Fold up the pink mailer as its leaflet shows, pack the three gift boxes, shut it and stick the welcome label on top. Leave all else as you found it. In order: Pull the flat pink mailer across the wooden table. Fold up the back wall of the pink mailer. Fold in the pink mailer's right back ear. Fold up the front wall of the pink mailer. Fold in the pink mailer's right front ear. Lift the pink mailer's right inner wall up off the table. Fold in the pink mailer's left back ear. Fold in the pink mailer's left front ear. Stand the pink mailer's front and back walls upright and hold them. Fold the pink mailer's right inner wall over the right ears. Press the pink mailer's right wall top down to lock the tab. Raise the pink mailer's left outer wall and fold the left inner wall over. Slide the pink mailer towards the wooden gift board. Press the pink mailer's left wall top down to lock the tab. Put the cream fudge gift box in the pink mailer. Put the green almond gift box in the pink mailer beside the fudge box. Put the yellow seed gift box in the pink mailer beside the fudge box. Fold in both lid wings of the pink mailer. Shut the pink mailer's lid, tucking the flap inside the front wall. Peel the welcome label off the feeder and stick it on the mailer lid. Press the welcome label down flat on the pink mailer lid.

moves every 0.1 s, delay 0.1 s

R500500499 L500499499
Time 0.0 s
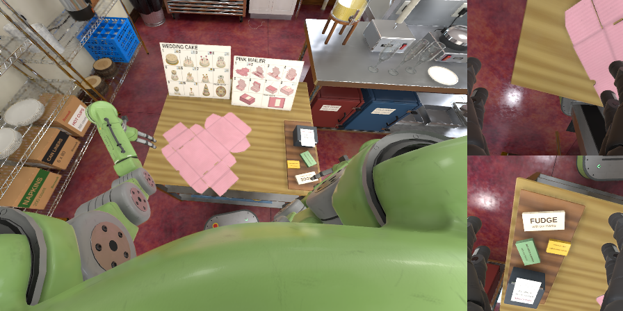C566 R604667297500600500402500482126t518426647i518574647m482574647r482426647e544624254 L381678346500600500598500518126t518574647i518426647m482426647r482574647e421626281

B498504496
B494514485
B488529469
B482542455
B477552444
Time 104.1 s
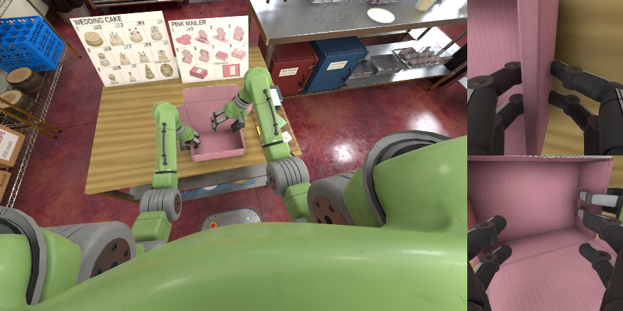C566 R492648349456590491412455484079t518453647i518547647m482547647r482453647e543611279 L452677343517598503403517482004t519510642i518491642m482490642r482510642e451625261

hold
R504501499
hold
L502501499t500482490i500525486m500527484r500469479e495494511
L501504498
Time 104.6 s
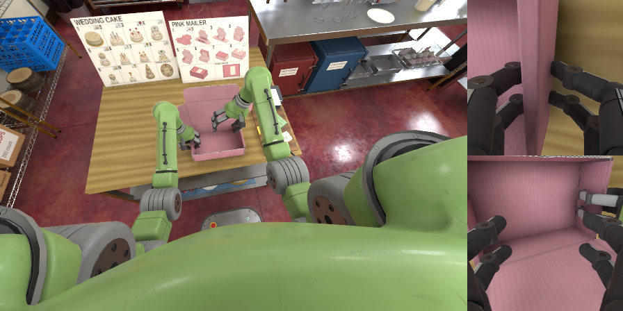C566 R493648350456590492412455484079t518453647i518547647m482547647r482453647e543611280 L453676343517599503403517482004t519510642i518491642m482490642r482510642e452624262

L501506497
hold
hold
L502500499
hold
Lt500490495i500515493m500516492r500481490
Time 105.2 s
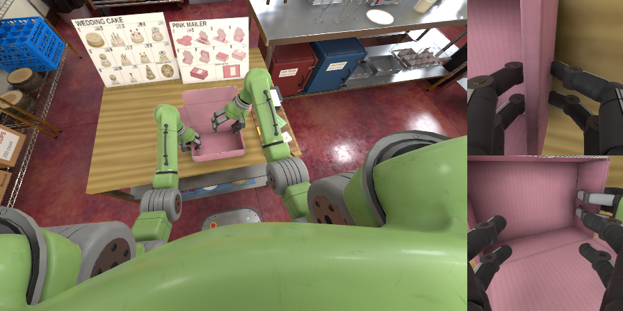C566 R493649350456590492412456484079t518453647i518547647m482547647r482453647e544612280 L453679344517598503403517482004t519510642i518491642m482490642r482509642e452625262

Lt500499500i500502500m500502500r500498500
L502500498t500501500i500499500m500499500r500501500
Lt500501500i500499500m500499500
Lt500501499i500499499m500499499r500501499
Lt500502500i500498500m500498500r500502500
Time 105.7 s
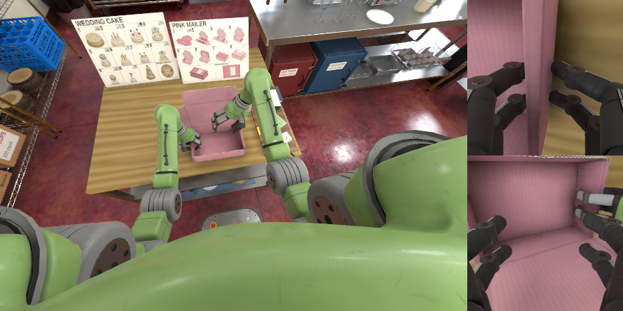C566 R493649350456590492412456484079t518453647i518547647m482547647r482453647e544612280 L453679344517598503403518482008t519513643i518489643m482488643r482512643e452625262

Lt500503500i500497500m500497500r500503500
hold
Lt500504501i500495501m500495501r500505501
Lt500505502i500493502m500493502r500507502
R512504500500500499500 L502495498500500501500t500509503i500489503m500490503r500510503
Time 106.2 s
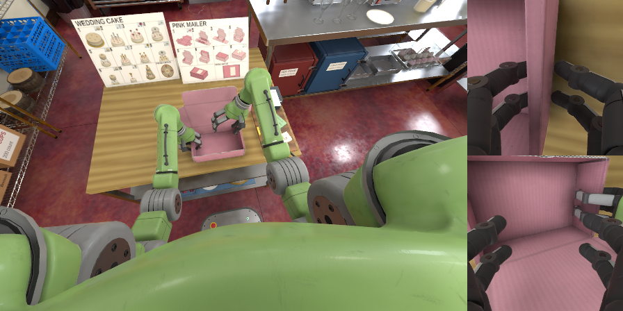C566 R493649350456590492412455484079t518453647i518547647m482547647r482453647e543612280 L453679344517598503403518482016t519517643i518485643m482484643r482516643e452625262

R534512504501500496500 L502485498500501502500t500514502i500485502m500486502r500514502
R553516507502501493500 L503478498499502503500t500516501i500484501m500484501r500516501
R561512509502501492500 L504475498499502505500i500488501m500488501
R562508509501501491500 L505474499499501507500
R563506509501501491500 L505474499498501509500r500503500
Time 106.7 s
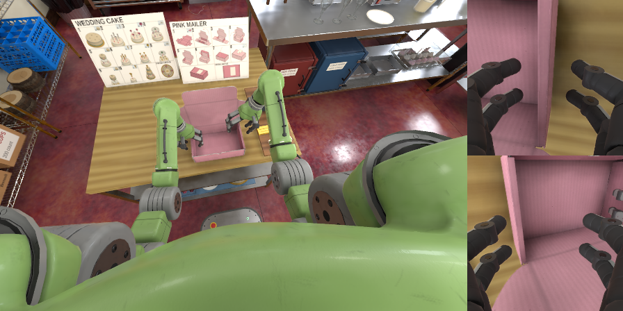C566 R511654353464593494408463484079t518453647i518547647m482547647r482453647e548613279 L453671343513599502402513484054t519535646i518466646m482465646r482534646e453622263

R563505510502500491500 L509477500498501509500
R562504510502500490500 L516483501498500507500
R562503509502501490500 L521490502499500504500
R562503510502501491500 L523500502499500502500
R551503507502501492500 L518506501
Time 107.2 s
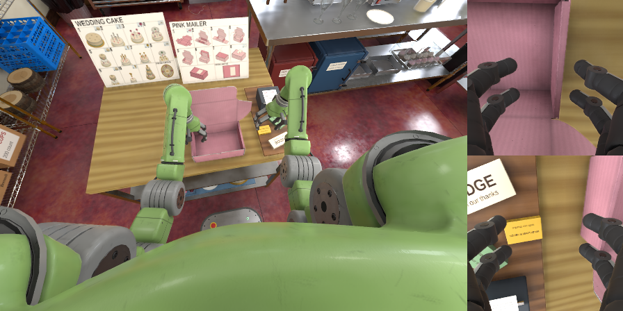C566 R544656359479598496404479484079t518453647i518547647m482547647r482453647e554612283 L458661344500600500401500485058t519537646i518463647m482463647r482537646e457616266

R527502503 L510504499
hold
R501499498
hold
L501501497
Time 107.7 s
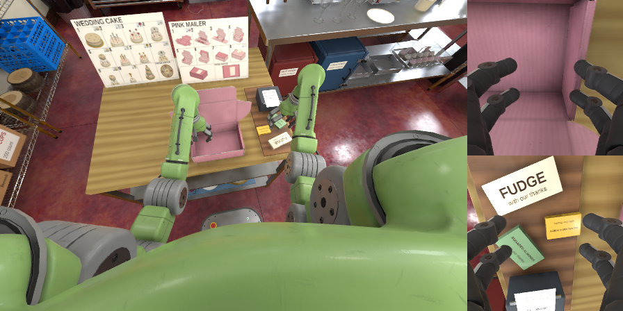C566 R557657360486599498402486485079t518453647i518547647m482547647r482453647e557612284 L462662344499600499401499485058t519537646i518463647m482463647r482537646e457616266

L501502498
L502505499500499500500
L502510499
L502513498
L502514498r500501501
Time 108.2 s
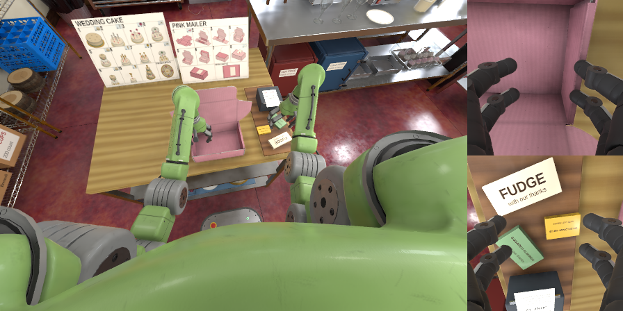C566 R557656361486599498402486485079t518453647i518547647m482547647r482453647e557612285 L462664345500600500401500484058t519537646i518463647m482463647r482537646e458617267

L502519497
L501524497t500500501
L501526497r500502503
R500503502 L502526497t499501502
Lt499501503
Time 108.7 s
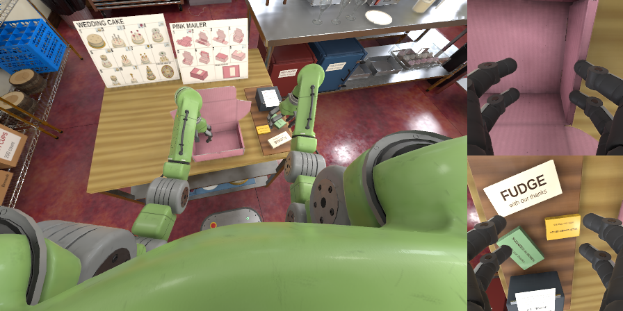C566 R557656362486599499402486485079t518453647i518547647m482547647r482453647e556613288 L461665347496600501402496483058t519537645i518463647m482463647r482536645e458618270

Lt499501503r500503504
Lt499501503
L501525496r500503503
R500498501 L501522496r500503503
R500491501e495491509 L501515496e490505500
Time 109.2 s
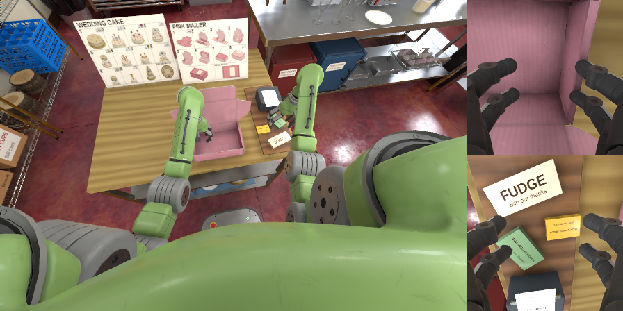C566 R557657363486599498402486485079t518453647i518547647m482547647r482453647e556613288 L461665348494600500402494482059t519538646i518463647m482463647r482537646e458617271

R500486501e495486510 L501508496t498499502r500503503e490500501
R501487501e495485509 L500504496e490497501
R502489499e495487509 L500500496e491495503
R502491497e495488509 L501497496e492494505
R502490497e495488510 L502493496t501500499e493491507
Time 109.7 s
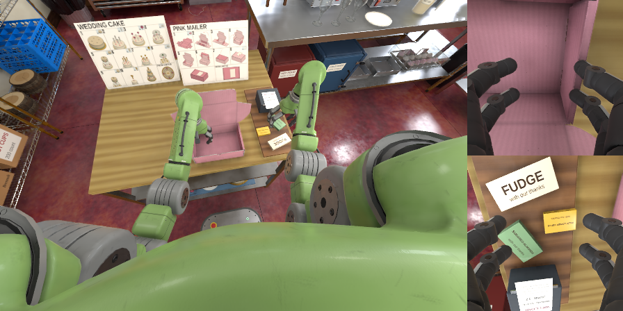C566 R557654361486599498402486485079t518453647i518547647m482547647r482453647e557611285 L462668345497600499401497483059t517538648i518463647m482463647r482537648e458619267

R502491497e495488511 L502491497t501500498r500501499e494490508
R502490497e495488512 L502489497r500498498e494489510
R501491497e495488512 L501490497r500498498e495490510
R501491498e495488513 L501490498e495489511
R501491498e495488513 L502491498e495489511
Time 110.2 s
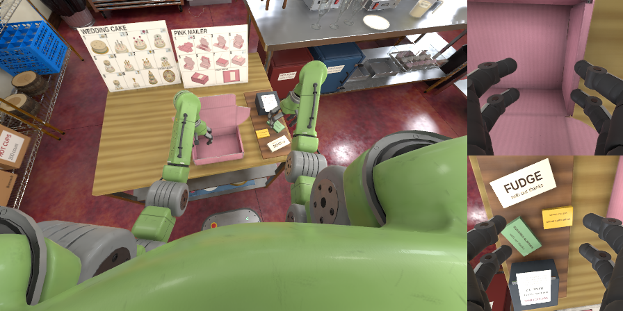C566 R557654360486599498402486485079t518453647i518547647m482547647r482453647e557611284 L462669344500600500401500484059t518538647i518463647m482463647r482538647e457619265

R502491499e495488513 L502490498e495489511
R502491499e495488513 L502490498e495489511
R502491498e495488512 L502490499e495489511
R502491498e495488512 L502491499e495489511
R502495498e495490512 L502494498e495491511
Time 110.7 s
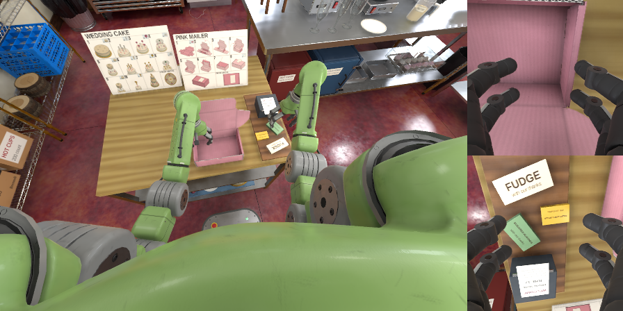C566 R557654361486599498402486485079t518453647i518547647m482547647r482453647e557611284 L462669344500600500401500484059t518538647i518463647m482463647r482538647e458619266

Re495494512 Le495494510
hold
hold
hold
R504508495499514499500t500502500i500498500m500499500r500502500 L490488491504501499500t500498500i500502500m500502500r500498500
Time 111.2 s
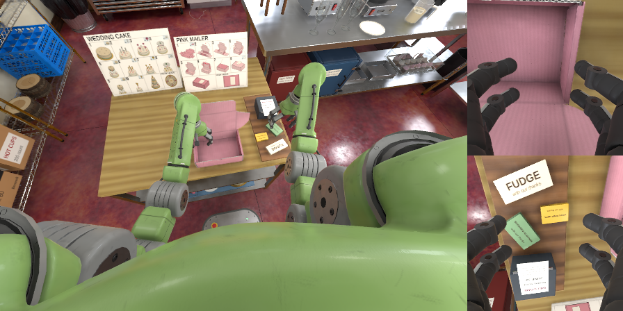C566 R557655360486599498402486485079t518453647i518547647m482547647r482453647e557612284 L462670344500600500401500484059t518538647i518463647m482463647r482538647e458619265

R507515491498528497500t500505500i500495500m500496500r500505500 L477477485507501498500t500493500i500507500m500507500r500492500
R507517489498534496500 L472472481509500497500t500488500i500512500m500512500r500488500
R507517489499534496500t500504500i500495500m500496500r500505500 L471472480509500497500t500488500i500512500m500512500r500488500
R506519489499534497500t500499500i500499500m500500499r500501500 L472473481508501497500t500497499i500505499m500505499r500495499
R507522490498534497500t500504500i500494500m500494500r500506500 L475475483507501497500t500493498i500510497m500510497r500489497
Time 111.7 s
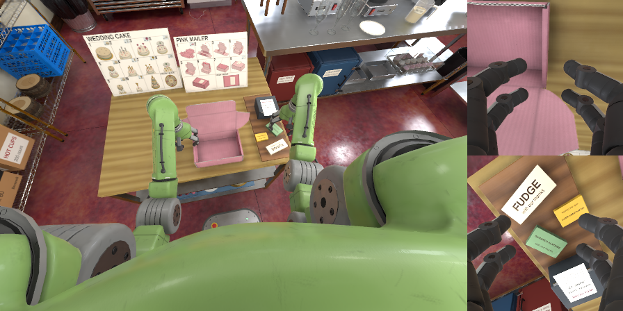C566 R559662357491600501405491530069t518457647i518542647m482544647r482457647e556614278 L450659338504599512401506485037t518526647i518473647m482473647r482527647e453620253

R508524492498534496500t500502500i500498500m500498500r500502500 L485485490504501499500t500499500i500501500m500501500r500498500
R508527493498533496500t500503500i500496500m500496500r500504500 L497496497501500500500t500496499i500504499m500505499r500495499
R508536492498532497500i500501500m500499500r500499500 Lt500501501i500499501m500499501r500502501
R507540492499529497500r500499500 Lt500499500i500502500m500502500r500498500
R504526494500518498500 Lt500496499i500507498m500506498r500493498
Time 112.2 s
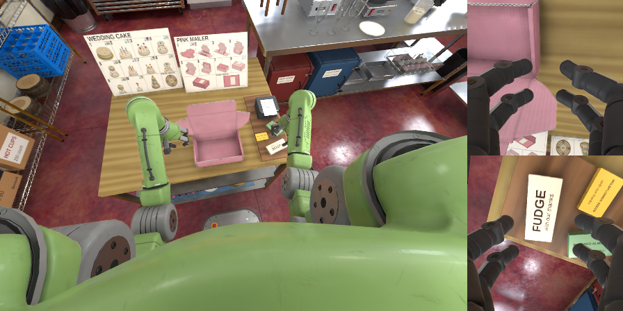C566 R563676353498600500441499581063t518460647i518538647m482540647r482461647e556618274 L443652335508598519401510486027t518522646i518479645m482479646r482521646e452619249

R502509496 Lt501500500i500500501m500501500r500499500
R501501498t500499500 Lt500501501i500497501m500497501r500503501
Li500495502m500495502
Lr500503501
hold
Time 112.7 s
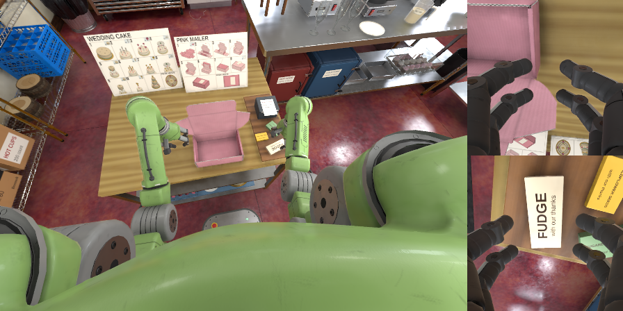C566 R564682352500600500454500589064t518460647i518540647m482540647r482460647e555620273 L443652335508598519401510486028t518522646i518478646m482478646r482521646e452619249

R503502499 L504501500
R504503500 L505502500
hold
L503501498
R502501498
hold
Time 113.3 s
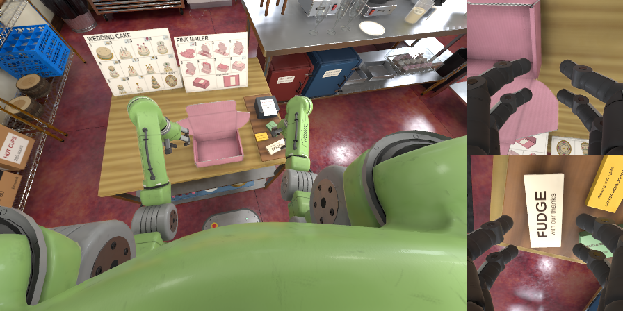C566 R564682352500600500454500589064t518460647i518540647m482540647r482460647e555620273 L444652335508598519401510486029t518522647i518478647m482478647r482522647e452619249

R502502499e497493512
R501514499e497497512 Le495497512
R501529499
R501538498
R502538499
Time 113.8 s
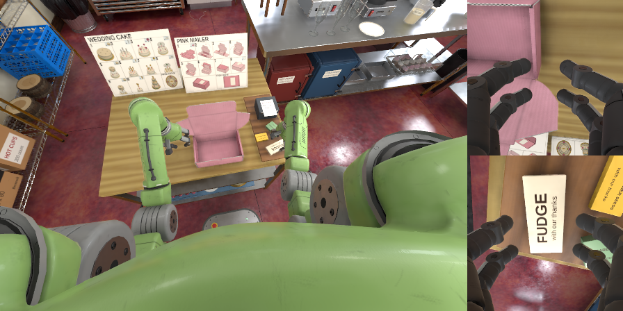C566 R564689352500600500454500589064t518460647i518540647m482540647r482460647e555622274 L444653335508598519401510486029t518522647i518478647m482478647r482522647e452620249

R501526499
R501511498
hold
Rt500502500i500498500m500498500r500502500
Rt500505500i500495500m500495500r500505500
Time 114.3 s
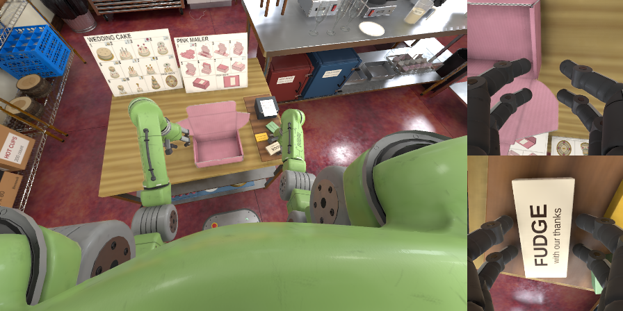C566 R564700352500600500454500589064t518460647i518540647m482540647r482460647e555625274 L444653335508598519401510486029t518522647i518478647m482478647r482522647e452620248

Rt500505500m500495500
Rt500505500i500495500m500495500r500505500
Rt500505500i500495500m500495500r500505500
Rt500505500i500495500m500495500r500505500
Rt500501500i500499500m500499500r500505500
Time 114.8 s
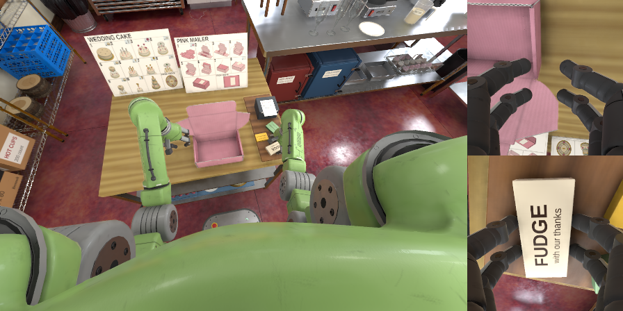C566 R564700352500600500454500589052t518466647i518534647m482534647r482466647e555625274 L444653335508598519401510486029t518522647i518478647m482478647r482522647e452620249

Rt500504499i500495499m500495499r500505499
Rt500507498i500489498m500489498r500510498
Rt500510497i500484496m500484496r500514496
Rr500513497
Ri500486497m500486497
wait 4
R501499499
hold
hold
hold
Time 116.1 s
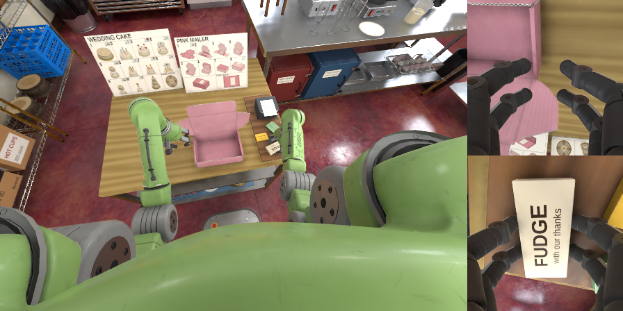C566 R564700352500600500454500589048t518468646i518532646m482532646r482468646e555625274 L444653335508598519401510486029t518522647i518478647m482478647r482522647e452620249

R502474498
R502448498
R501436499
R496439498499497500500
R477455498499488500500
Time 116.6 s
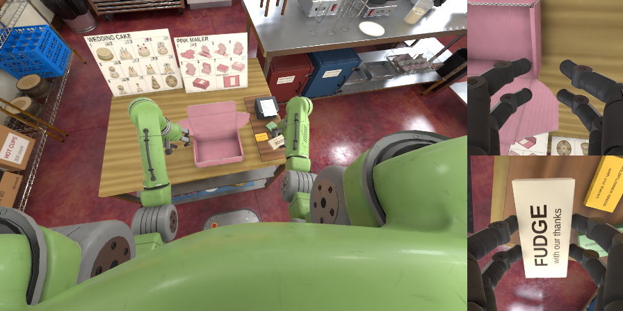C566 R563679352500600501454500589048t518468646i518532646m482532646r482468646e555619272 L444653335508598519401510486029t518522647i518478647m482478647r482522647e452620248

R456473497499479501500
R444490496499473501500
R440499495500470500500
R438505494500470500500
R438506494500470501500
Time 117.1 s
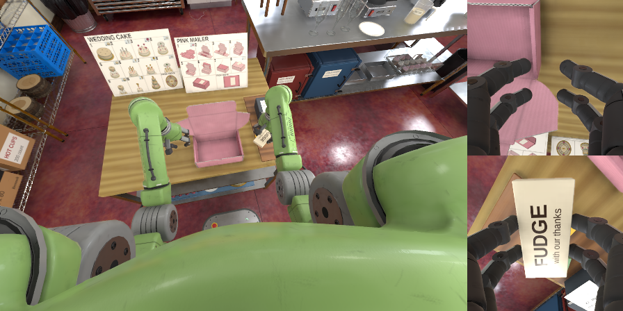C566 R541669352501600500424501565048t518468646i518532646m482532646r482468646e550615272 L444653335508598519401510486029t518522647i518478647m482478647r482522647e452620249

R438505495500470502500
R439505495499470501500
R439505495500470501500
R440507494500471501500
R446518494500474501500
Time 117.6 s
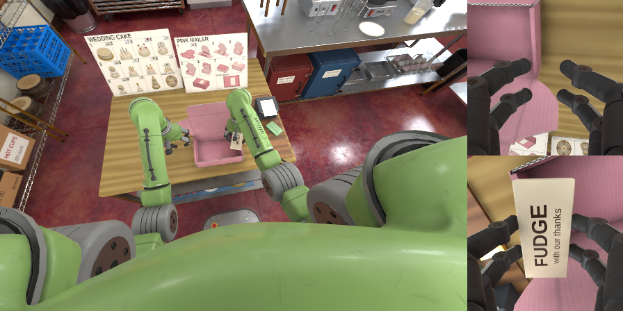C566 R504672350501600500401501510048t518468646i518532646m482532646r482468646e541615276 L444653335507598519401510486029t518522647i518478647m482478647r482522647e452620249

R455526495500478502500
R476520496500487502500
R493507498501495501500
hold
hold
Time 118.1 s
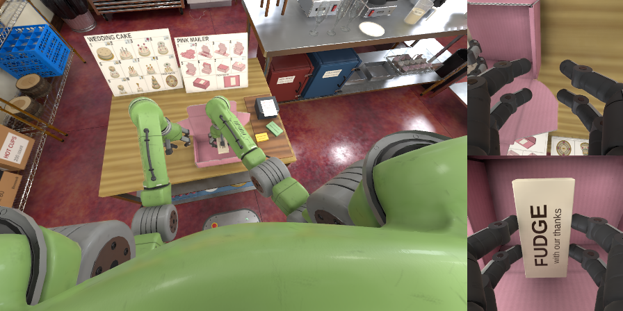C566 R488680349501600500401500484048t518468646i518532646m482532646r482468646e533617280 L445653335508598519401510486029t518522647i518478647m482478647r482522647e453619248

R504513498
R504525499
R504531499
R503529499
R502529498
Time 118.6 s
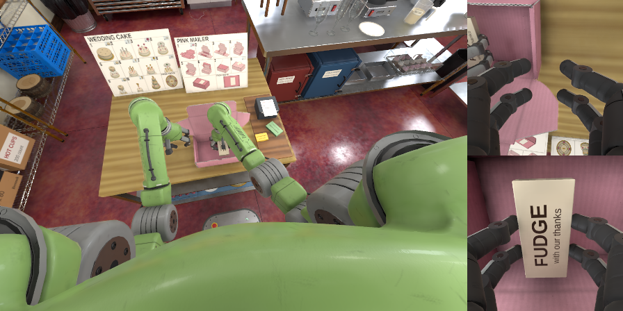C566 R489688349500600500401500484048t518468646i518532646m482532646r482468646e533620281 L444653335508598519401510486029t518522647i518478647m482478647r482522647e453620249

R502527497
R502520497
R502513497t500507499i500490498m500490498r500510498
Rt500502500i500496500m500496500r500503500
R503502498t500499500i500501500m500501500r500499500
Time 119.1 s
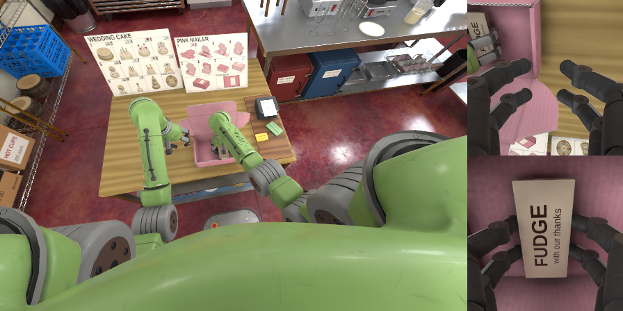C566 R488701349500600500401500484048t518468646i518532646m482532646r482468646e532623281 L444653335508598519401510486029t518522647i518478647m482478647r482522647e453620249

Rt500499500i500501500m500501500r500499500
Rt500498500i500502500m500502500r500499500
Rt500498500i500502500m500502500r500498500
Rt500496500i500504500m500504500r500496500
Rt500497500
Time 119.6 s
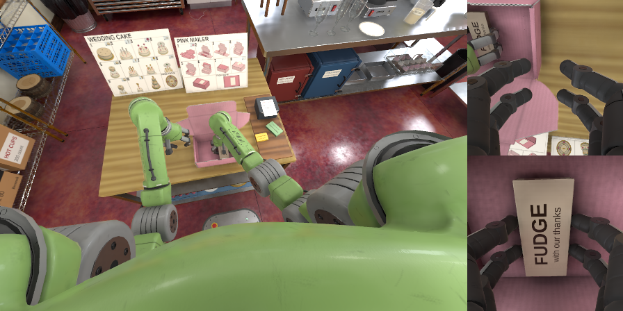C566 R489701349500600500401500484054t518465647i518535647m482535647r482465647e532623282 L444653335508598519401510486029t518522647i518478647m482478647r482522647e453620249

hold
hold
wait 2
R502474498e489492513
R503448498t500498500i500502500m500502500r500498500e491487511
R506438498500499500500
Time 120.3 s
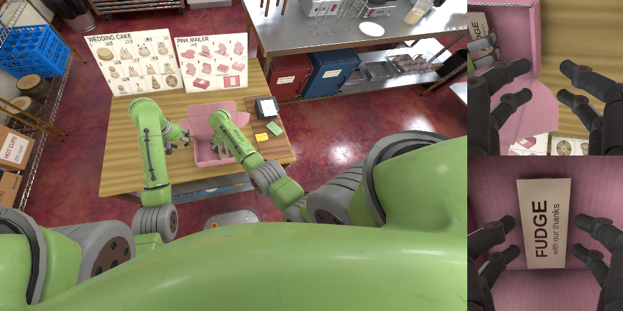C566 R489694349500600500401500484060t518462647i518538647m482538647r482462647e533623281 L444654335508598519401510486029t518522647i518478647m482478647r482522647e453620248

R515444497499498500500t500498500i500502500m500502500r500498500
R534459498499495500500
R554478498499491500500
R564491499499489500500
R567495501499489500500
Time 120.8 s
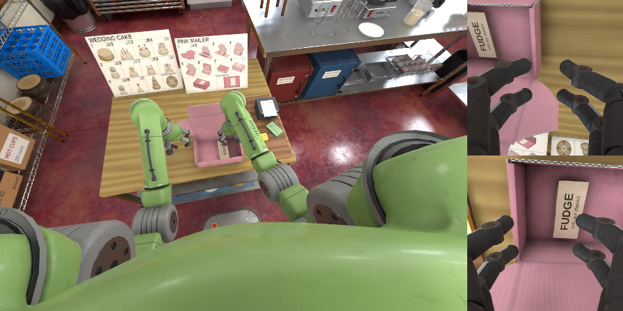C566 R504673349499600500403499474064t518460647i518540647m482540647r482460647e539619276 L444654335508598519401510486029t518522647i518478647m482478647r482522647e453620249

R566497506499489499500
R564498511500489499500
R562498519500489499500
R560498526500489499500
R557497532500490499500
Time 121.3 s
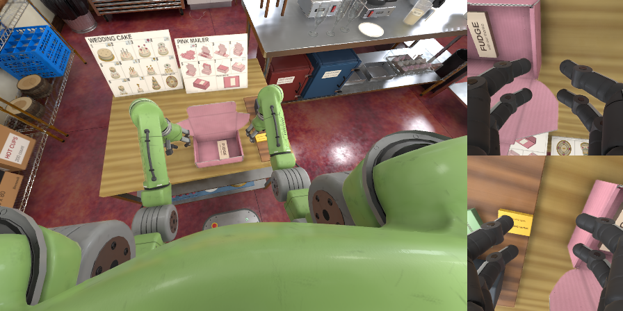C566 R537671355499600499411499455064t518460647i518540647m482540647r482460647e548620275 L444654335508598519401510486029t518522647i518478647m482478647r482522647e452620249

R555498535500490499500
R553504536501490499500
R550514535501491500500
R539531527501493500500
R528542518501495499500
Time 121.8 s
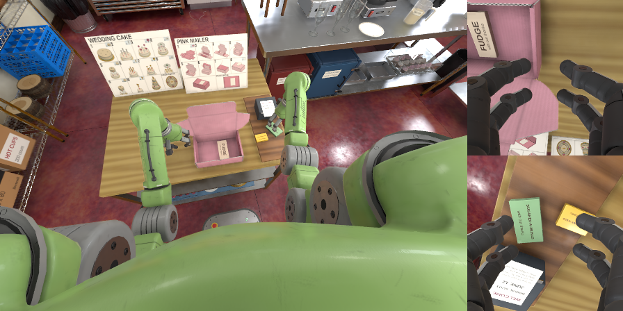C566 R563674373499600499420498440064t518460647i518540647m482540647r482460647e557618293 L444654335508598519401510486029t518522647i518478647m482478647r482522647e452620248

R515531508
R505511502
hold
hold
R498516499502500500500t500499500i500501500m500502500r500498500
